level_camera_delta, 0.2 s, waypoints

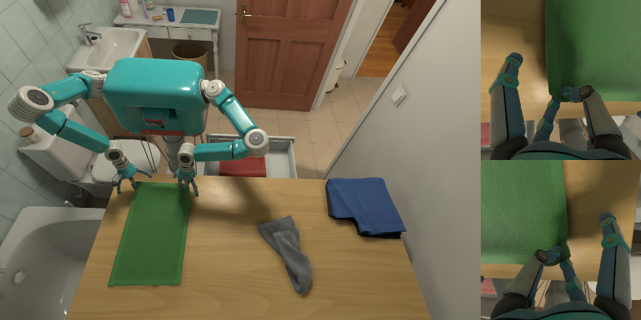R -455 992 529, 14 97 -20, -58 24 78, 0, tips 0 -6 125, 76 0 122, 0 4 127, -75 0 122. L -217 990 526, -15 97 -18, -62 -23 -75, 0, tips 0 8 121, 75 0 122, 0 -3 125, -75 0 122. Base. Camera 1881, 4 82 57, 100 -4 0

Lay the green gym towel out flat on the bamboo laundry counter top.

R501513517503496502501t500531475i500500500m500454458r500500500 L502513517503504498500t500476481i500500500m500539462r499500500
